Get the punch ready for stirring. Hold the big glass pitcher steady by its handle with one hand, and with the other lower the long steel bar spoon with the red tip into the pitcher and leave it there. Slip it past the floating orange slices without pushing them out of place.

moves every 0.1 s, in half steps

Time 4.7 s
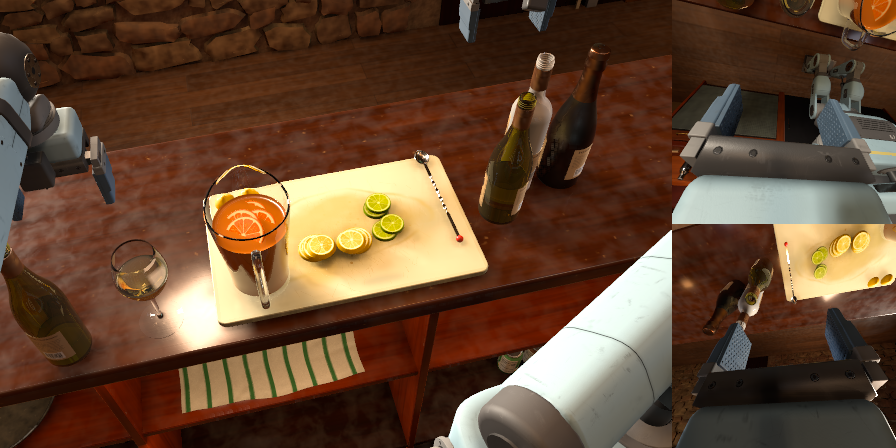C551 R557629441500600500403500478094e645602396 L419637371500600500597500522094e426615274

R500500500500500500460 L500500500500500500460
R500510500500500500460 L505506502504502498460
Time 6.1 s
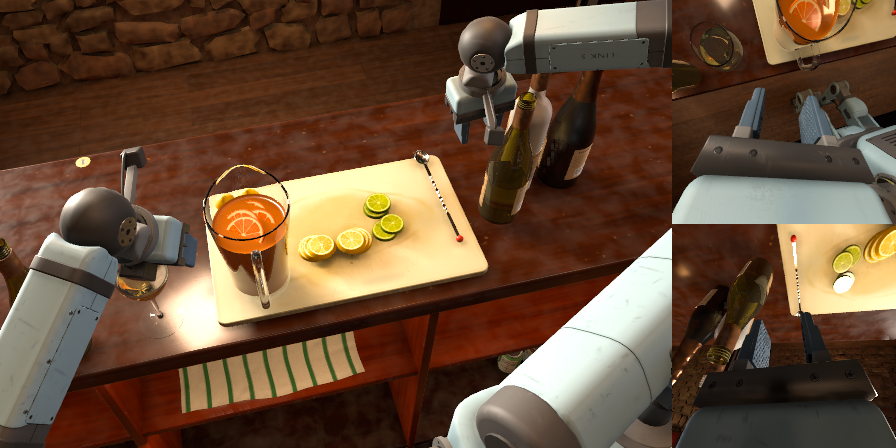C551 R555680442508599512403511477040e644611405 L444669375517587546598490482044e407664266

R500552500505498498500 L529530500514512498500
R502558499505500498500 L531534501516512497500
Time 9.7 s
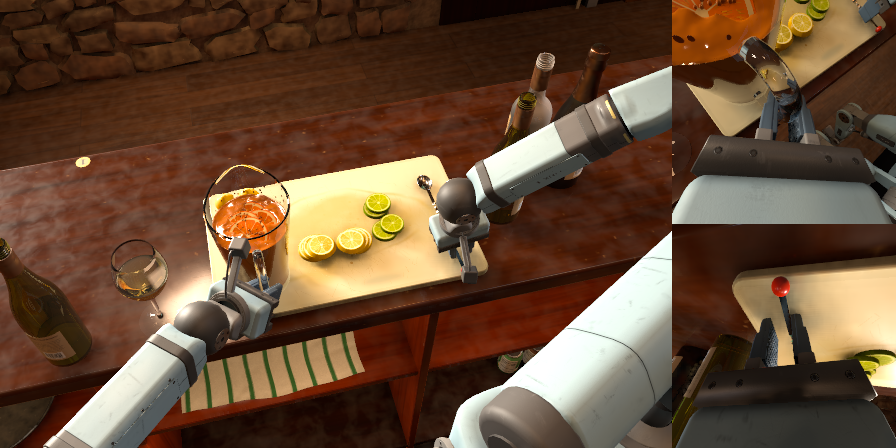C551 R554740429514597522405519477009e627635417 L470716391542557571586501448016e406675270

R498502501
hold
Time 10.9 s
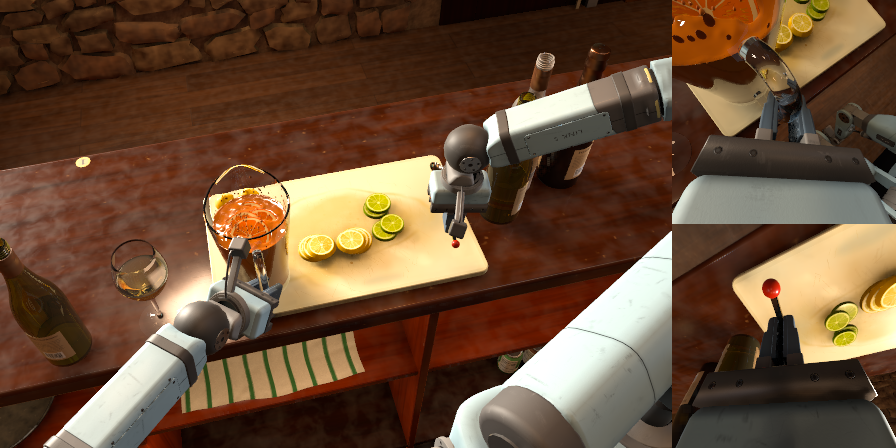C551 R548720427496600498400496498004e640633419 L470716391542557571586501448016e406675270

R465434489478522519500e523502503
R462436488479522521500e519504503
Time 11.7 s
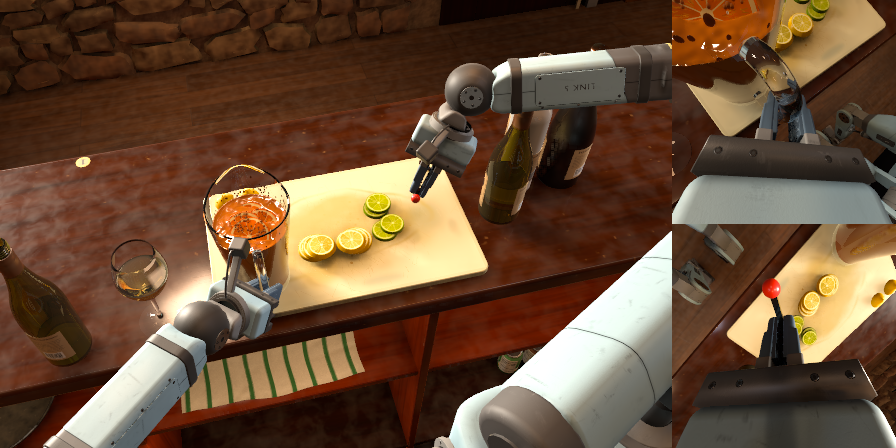C551 R529689420460587472412472539004e646634420 L470716391542557571586501448016e406675270

R453434488479524521500e498502501
R455434487477524521500e498502501
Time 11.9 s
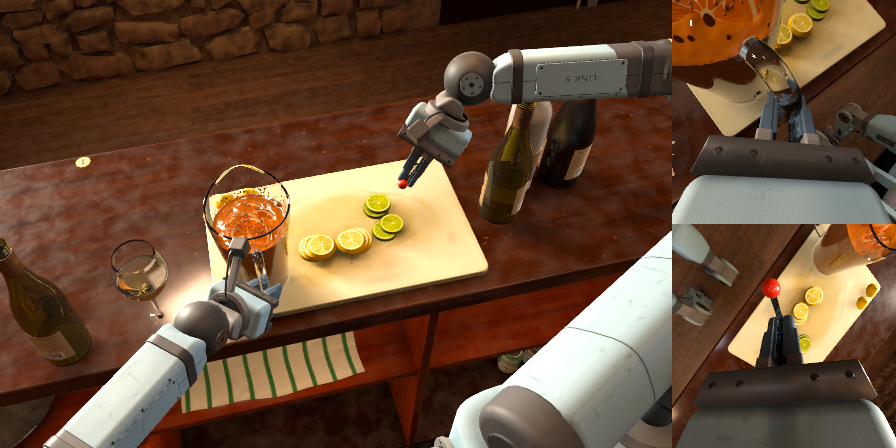C551 R524681419450581469419470550004e645634420 L470716391542557571586501448016e406675270

R455434487479522521500e496500500
R456432489479522521500e493498499
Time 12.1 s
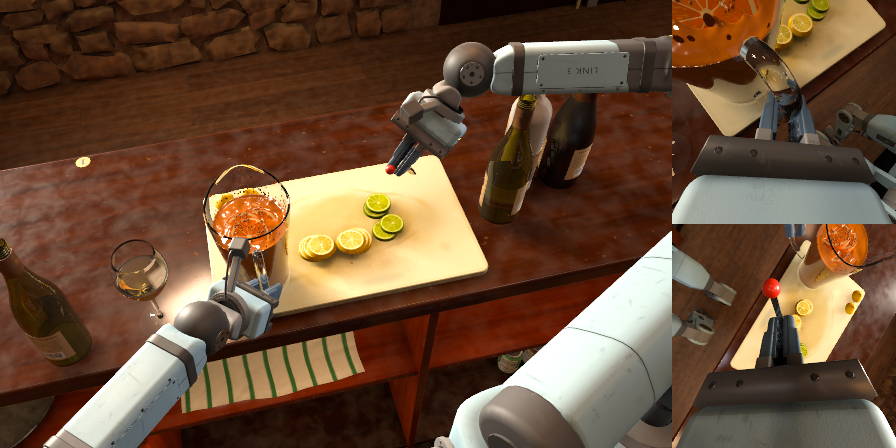C551 R519673418442574467426468559004e645634420 L470716391542557571586501448016e406675270

R455432487478522519500e493496499
R455432487478522519500e490496498
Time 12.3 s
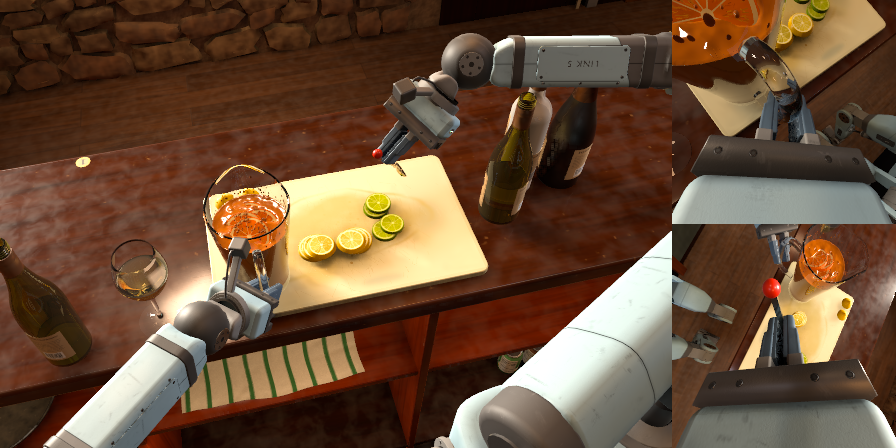C551 R514666416434567466434469568004e644634419 L470716391542557571586501448016e406675270

R454432490479522521500e489494496
R457432491479522521500e489492496
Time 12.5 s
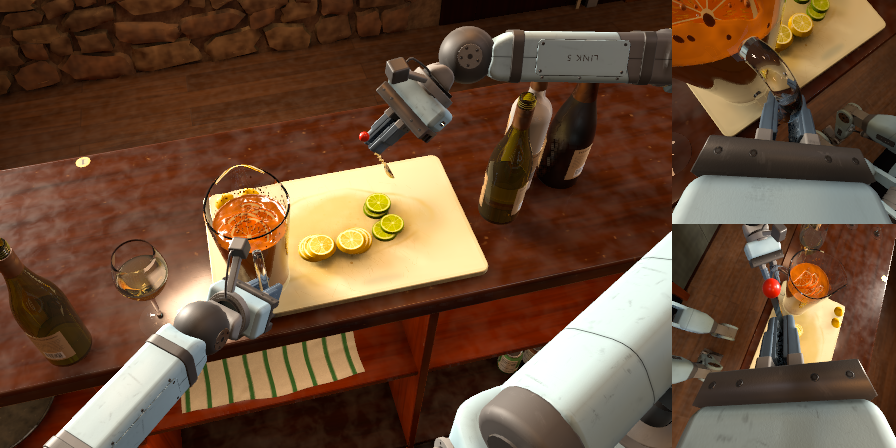C551 R510660415428560466440470574004e643633419 L470716391542557571586501448016e406675270

R456430489479522521500e489488494
R456432489479524521500e483484492
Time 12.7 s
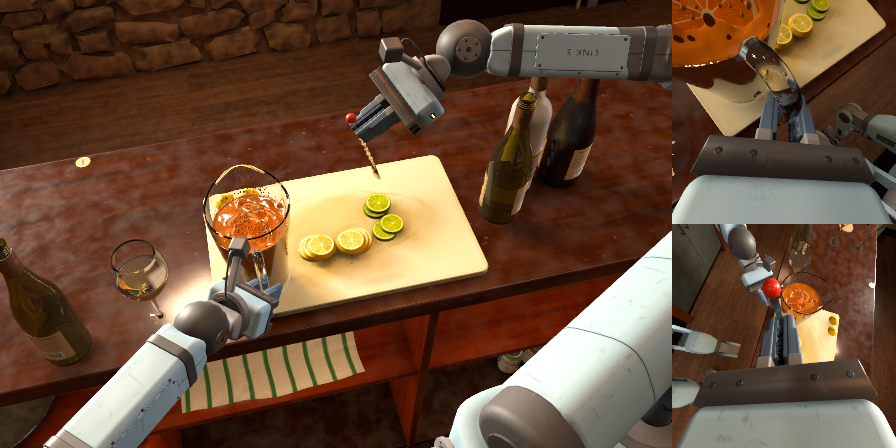C551 R504651414419550469451473583004e642632418 L470716391542557571586501448016e406675270

R457432491479524521500e484482489
R457432491479522521500e482480488
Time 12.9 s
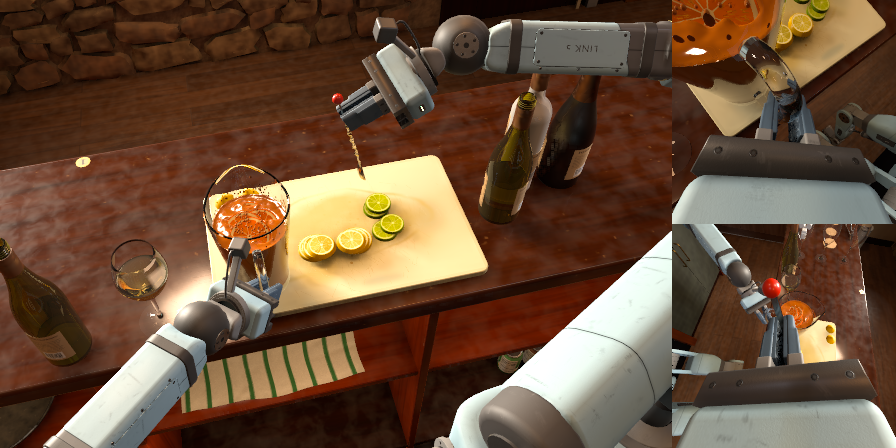C551 R499643412413541473461476589004e640630417 L470716391542557571586501448016e406675270

R455436492479522521500
R454440494479524521500
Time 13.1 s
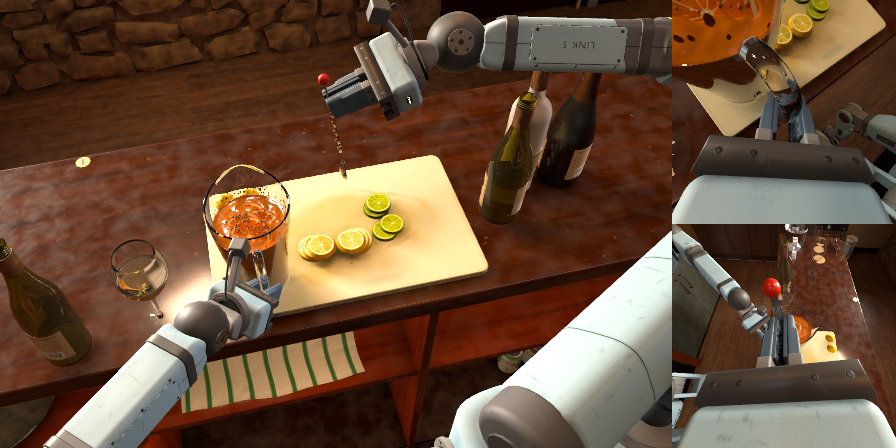C551 R494636412408532477470481594004e637628416 L470716391542557571586501448016e406675270

R448454497478522519500
R446470502478522519500
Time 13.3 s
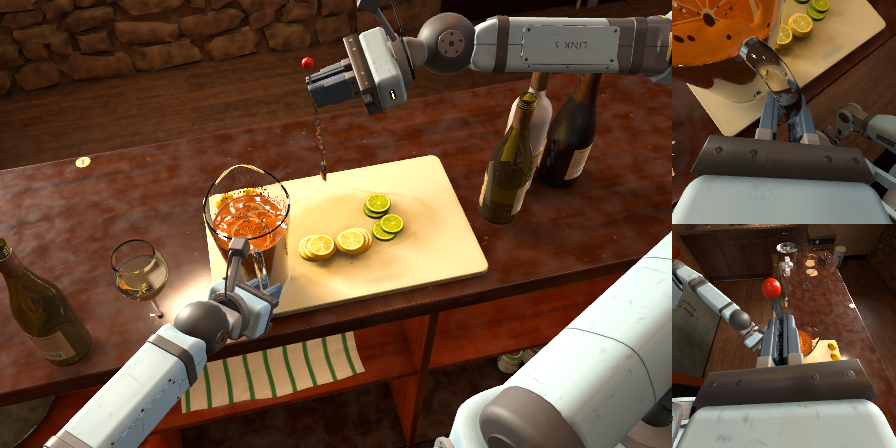C551 R489631411404523483479488597004e634625414 L470716391542557571586501449016e406675270

R444492507480520520500
R449508508483518516500
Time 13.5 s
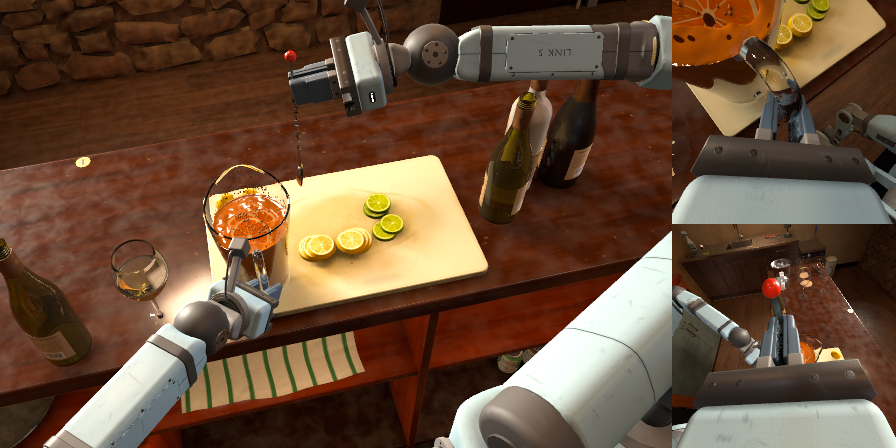C551 R483631412402515488487494599004e629625413 L470716391542557571586501448016e406675270

R460512509487514510500
R474508505492508508500
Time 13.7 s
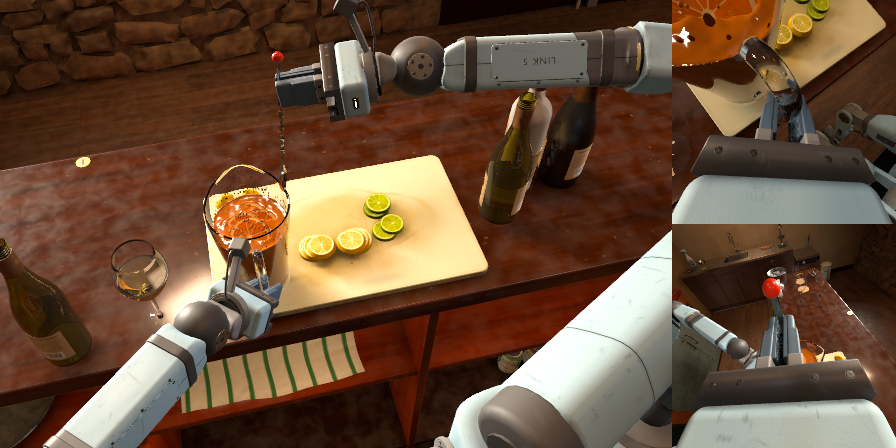C551 R479632413401512492492498600004e625626413 L470716391542557571586501448016e406675270

R488504503497504503500
hold
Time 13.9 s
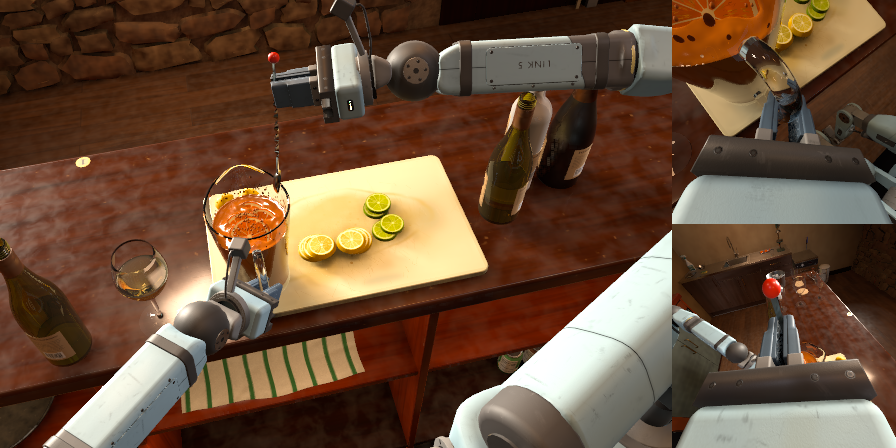C551 R478632413401510494493499600004e624627413 L470716391542557571586501448016e406675270

hold
R500502500
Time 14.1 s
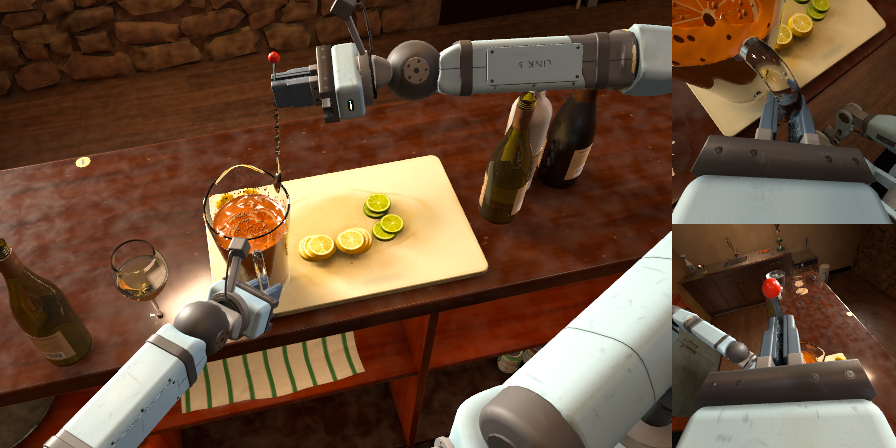C551 R478632413401511493493499600004e624626413 L470716391542557571586501448016e406675270

hold
hold
